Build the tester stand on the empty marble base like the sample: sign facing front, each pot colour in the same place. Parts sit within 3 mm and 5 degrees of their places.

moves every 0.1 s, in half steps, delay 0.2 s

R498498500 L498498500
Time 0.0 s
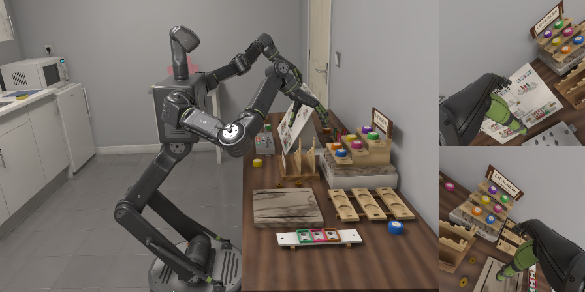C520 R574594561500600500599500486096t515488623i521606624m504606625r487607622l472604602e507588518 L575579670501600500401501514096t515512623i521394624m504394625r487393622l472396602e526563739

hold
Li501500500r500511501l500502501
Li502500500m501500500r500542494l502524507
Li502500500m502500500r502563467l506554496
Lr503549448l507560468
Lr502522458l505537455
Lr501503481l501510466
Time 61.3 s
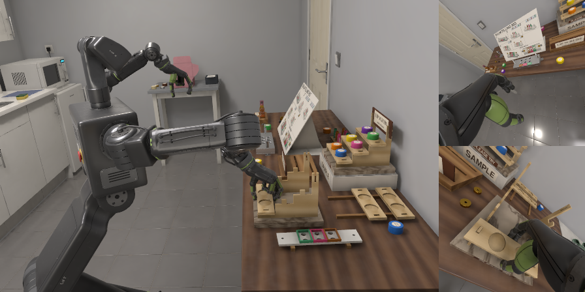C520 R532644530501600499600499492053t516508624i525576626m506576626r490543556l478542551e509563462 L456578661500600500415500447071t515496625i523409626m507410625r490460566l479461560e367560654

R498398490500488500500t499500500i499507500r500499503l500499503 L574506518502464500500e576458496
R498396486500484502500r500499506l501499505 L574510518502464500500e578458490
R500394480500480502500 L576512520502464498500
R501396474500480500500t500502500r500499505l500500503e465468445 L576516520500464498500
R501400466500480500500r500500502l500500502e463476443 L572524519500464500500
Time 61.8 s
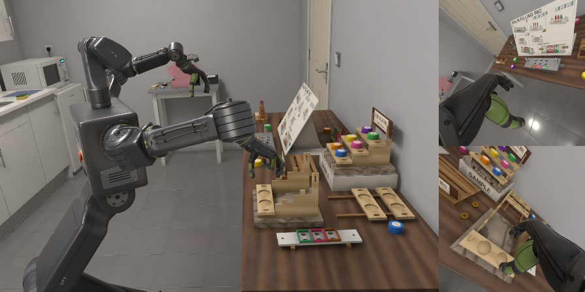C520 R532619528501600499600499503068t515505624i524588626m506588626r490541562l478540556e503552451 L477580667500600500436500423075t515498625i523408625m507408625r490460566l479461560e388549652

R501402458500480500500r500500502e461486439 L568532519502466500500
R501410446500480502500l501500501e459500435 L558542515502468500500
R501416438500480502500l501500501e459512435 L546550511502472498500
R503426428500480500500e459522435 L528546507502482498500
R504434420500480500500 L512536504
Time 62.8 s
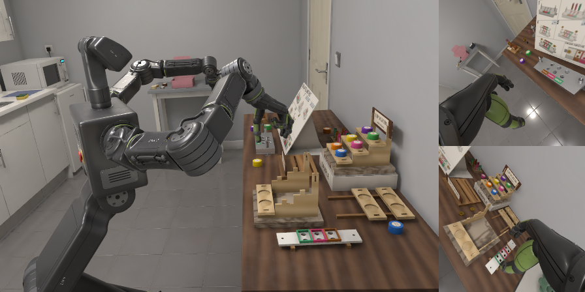C520 R534579493500600501592499539066t515506624i524588626m506588626r490540566l479539559e480562418 L499597673500600500470500405075t515498625i523408625m507408625r490460566l479461560e413550647

R501494454498496500500
R500498478
R498498494 L496500502
hold
hold
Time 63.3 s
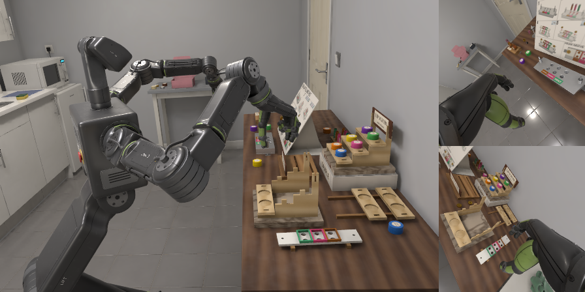C520 R535577479500600501590500544066t515506624i524588626m506588626r490540566l479539559e476568414 L499596672500600500470500405075t515498625i523408625m507408625r490460566l479461560e413550647

hold
hold
R496498502
L496496502
R496496502
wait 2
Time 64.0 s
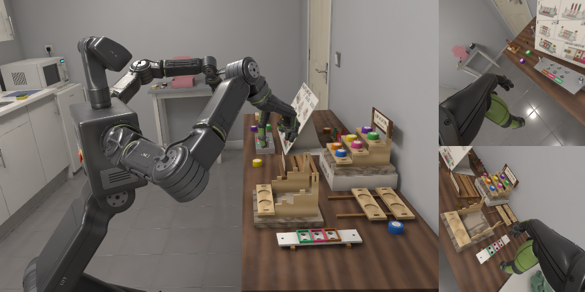C520 R534577479500600500590500544066t515506624i524588626m506588626r490540566l479539559e476567414 L499596673500600500469500405075t515498625i523408625m507408625r490460566l479461560e413550647

hold
B500501498
B501503493
B503506485
B506509477
R498498504 B508513469
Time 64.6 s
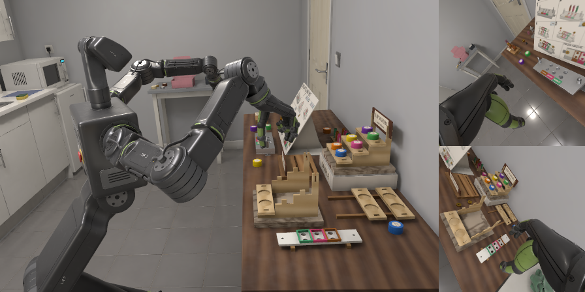C520 R533577478500600500591500542066t515506624i524588626m506588626r490540566l479539559e474567414 L502596672500600500467500405075t515498625i523408625m507408625r490460566l479461560e415550648

B509516462
L498500502 B510518454
B512520448
B514523441
B516525436
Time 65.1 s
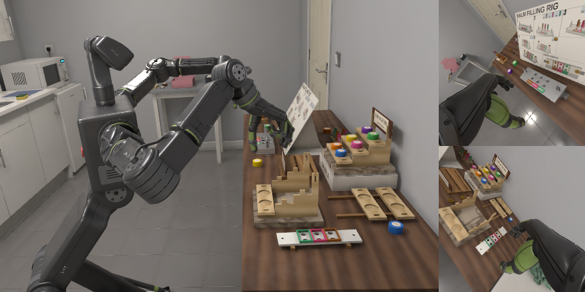C520 R526577468500600500596500528066t515506624i524588626m506588626r490540566l479539559e457567414 L524596665500600500453500412075t515498625i523408625m507408625r490460566l479461560e435550655

B517527432
B518528427
B519529424
B520531420
B520532419
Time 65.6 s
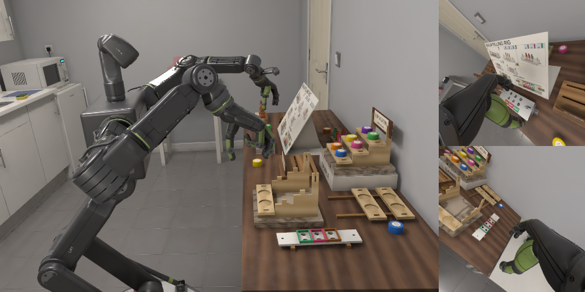C520 R509577454500600500600500501066t515506624i524588626m506588626r490540566l479539559e429567420 L560596644500600500432500427075t515498625i523408625m507408625r490460566l479461560e471550658

B520532417
B521532416
B520532418
B520532418
B520531419
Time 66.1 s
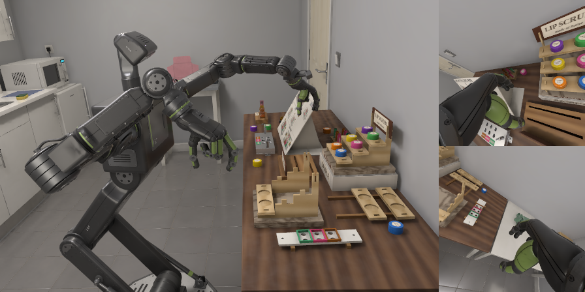C520 R486577444500600500596500471066t515506624i524588626m506588626r490540566l479539559e399567436 L592596610500600500413500451075t515498625i523408625m507408625r490460566l479461560e512550650

B519530423
B518529427
B517527430
B516525435
B515523440
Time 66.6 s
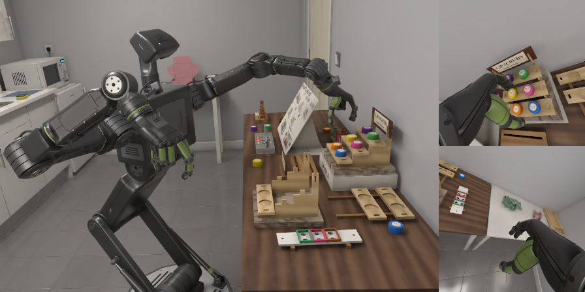C520 R463577442500600500583500445066t515506624i524588626m506588626r490540566l479539559e377567458 L612597570500600500402500478075t515498625i523408625m507408625r490460566l479461560e546550631

B513521447
B511519453
B509516460
B507512468
B505510475
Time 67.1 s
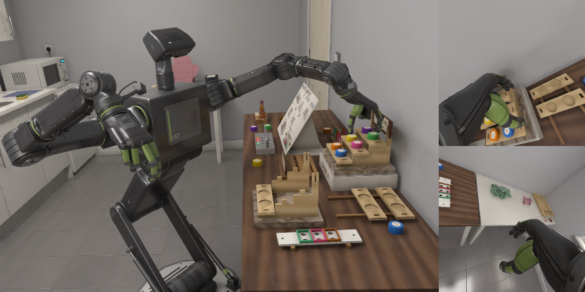C520 R448577444500600500571500430066t515506624i524588626m506588626r490540566l479539559e367567477 L619597541500600500400500498075t515498625i523408625m507408625r490460566l479461560e566550613

B504507483
B502504491
hold
hold
hold
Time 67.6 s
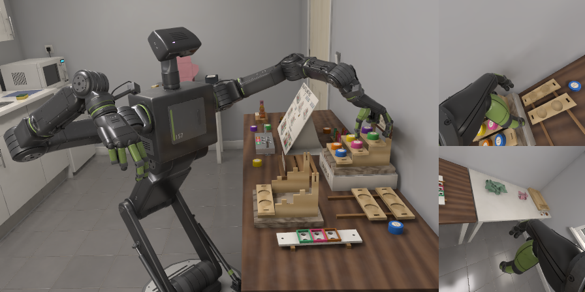C520 R443577445500600500567500426066t515506624i524588626m506588626r490540566l479539559e364567483 L619597532500600500400500503075t515498625i523408625m507408625r490460566l479461560e571550608

hold
hold
L518502492
L536506483
L549522473
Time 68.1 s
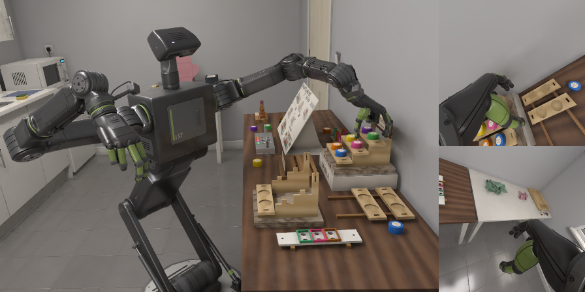C520 R443577445500600500567500426066t515506624i524588626m506588626r490540566l479539559e364567482 L620597531500600500400500503075t515498625i523408625m507408625r490460566l479461560e571550606

L555540469
L551562473500502498500
L540574479
L530584487498502498500e501544464
L522586490
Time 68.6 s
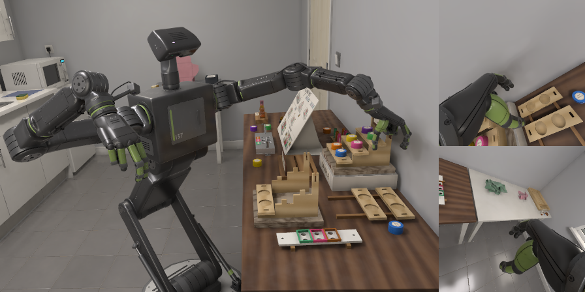C520 R443577445500600500567500426066t515506624i524588626m506588626r490540566l479539559e364567483 L633610523500600501400500504075t515498625i523408625m507408625r490460566l479461560e571560593

L516588494498502500500
L510590496
L506584498
L504572500
L502556502
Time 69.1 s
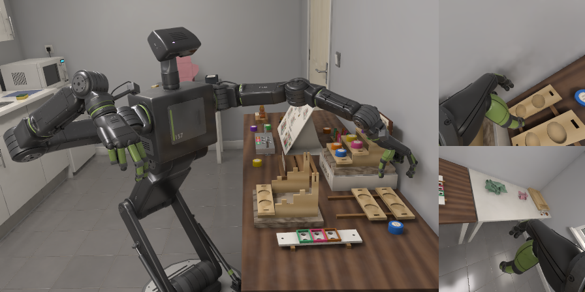C520 R443577445500600500567500426066t515506624i524588626m506588626r490540566l479539559e364567483 L637634521499600500400499505075t515498625i523408625m507408625r490460566l479461560e570573587

L500538502
L500516502
hold
hold
L498512504500502500500t500497500i500505500m500505500
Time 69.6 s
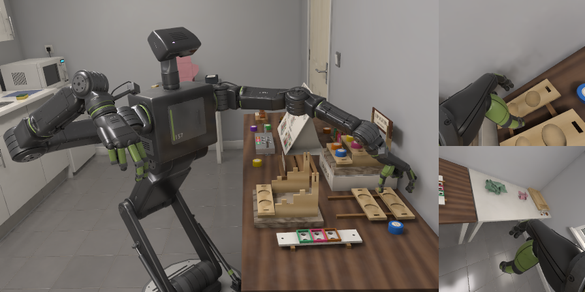C520 R443577445500600500567500426066t515506624i524588626m506588626r490540566l479539559e364567483 L638643521500600499400500505075t515498625i523408625m507408625r490460566l479461560e570578585

L498528504
L498538504i500505500m500505500e494516488
L500538502500500498500t500497500i500505500m500505500
L500532502i500505500m500505500
L498524502t500497500i500505500m500505500
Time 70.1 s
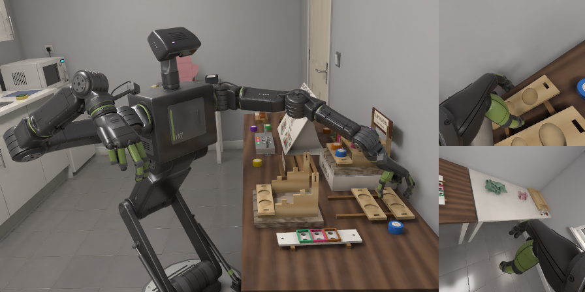C520 R443577445500600500567500426066t515506624i524588626m506588626r490540566l479539559e364567483 L638651521500600500400500506066t515495625i523414625m507414625r490460566l479461560e569581583

L498512502t500497500i500505500m500505500
Lt500497500i500505500m500505500
Lt500497500i500505500m500505500
Lt500497500i500505500m500505500
Lt500496500i500505500m500505500
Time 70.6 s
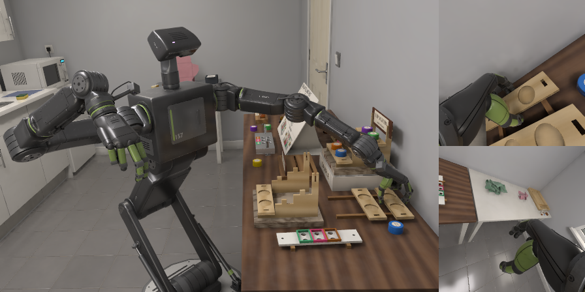C520 R443577445500600500567500426066t515506624i524588626m506588626r490540566l479539559e364567483 L637654521500600500400500506053t515491625i523422625m506422625r490460566l479461560e568584583

Lt500499500i501500500m500501500
Lt500491500i500503500m500503499r500500499l500500499
Lt501483498i499506499m500506498r500500497l501500497
Lt501479497i499509498m499509497
Li499510498r500500497l501500497
L500494504t501479497i499513498m499512497r500500497l500500497
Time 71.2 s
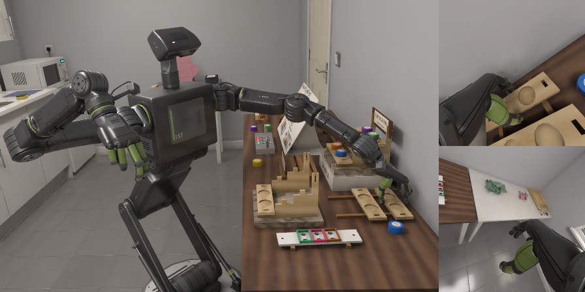C520 R443577445500600500567500426066t515506624i524588626m506588626r490540566l479539559e364567483 L637654521500600500400500506049t515488625i523424625m506424625r490460564l479461557e568584582

L500476504i499512498m500512497r500500497
L498454504r500500497l500499498
L494430504
L490414504t501478497r500499497l500499498
L480402504500500498500
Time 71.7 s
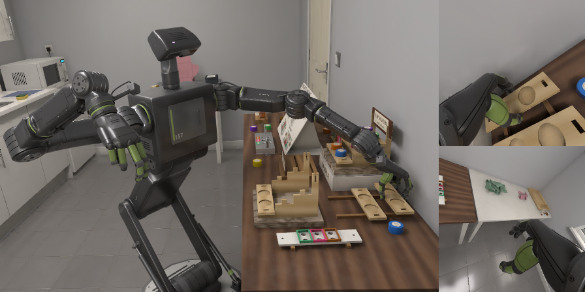C520 R443577445500600500567500426066t515506624i524588626m506588626r490540566l479539559e364567483 L637646521501600500400501506048t515489625i523425625m506425625r490460559l479460554e570578586

L468402503e505434532
L456406505500502496500r499499499l500499499
L444410507
L430420509498500496500
L420432508r500499499l500499499
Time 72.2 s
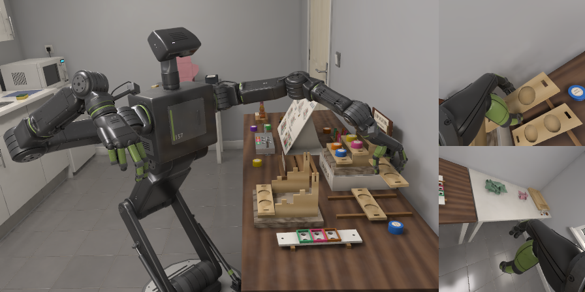C520 R443577445500600500567500426066t515506624i524588626m506588626r490540566l479539559e364567483 L628620522504600500400504507048t515489625i523425625m506425625r490458557l478459552e572562596

L412442508500500498500e493454528
L406452508500500498500
L402464508500502496500
L398472508
L396478510502500498500
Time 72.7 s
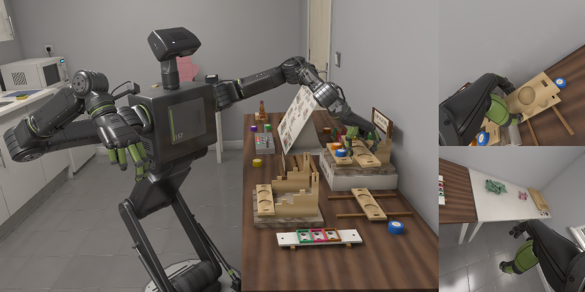C520 R443577445500600500567500426066t515506624i524588626m506588626r490540566l479539559e364567482 L604606524509600498401509507048t515489625i523425625m506425625r490458556l478458551e571551604

L394484510502500496500e488472490
L394492508e486474482
L392498508500500498500e486478476
L394506508500500498500e485484466
L396512508500500496500e483486458
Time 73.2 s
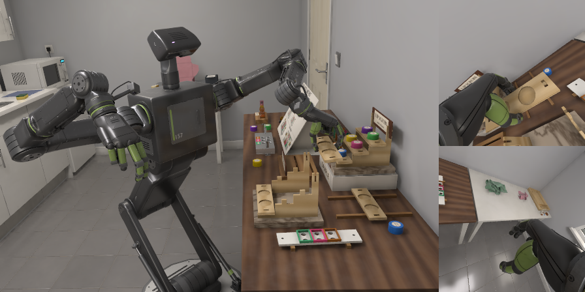C520 R443577445500600500567500426066t515506624i524588626m506588626r490540566l479539559e364567482 L576603526513599498401513508048t515489625i523425625m506425625r490458556l478458551e568544602

L400524510500500496500e481492448
L404538510
L418556508500500498500
L432574507500500496500
L454582505
